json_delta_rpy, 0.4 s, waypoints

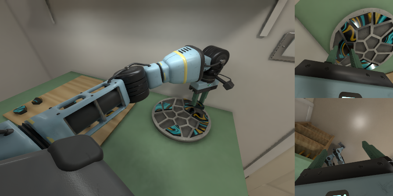R 307 -459 142, 0 0 -100, -50 -87 0, 110. L 672 138 79, -1 0 -100, -89 46 1, 38. Base. Head 40 38. Camera 205 55 422, 60 51 -61, 64 -77 0

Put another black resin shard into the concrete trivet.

{"right": {"position": {"x": 0.0, "y": 0.6, "z": 0.3}, "rotation": {"roll": 0.1, "pitch": 0.0, "yaw": 0.0}}, "left": {"position": {"x": 11.4, "y": -17.7, "z": -17.4}, "rotation": {"roll": 0.3, "pitch": -0.3, "yaw": -3.0}, "grip": 0.25}, "head": {"pan": -0.2, "tilt": 0.0}}
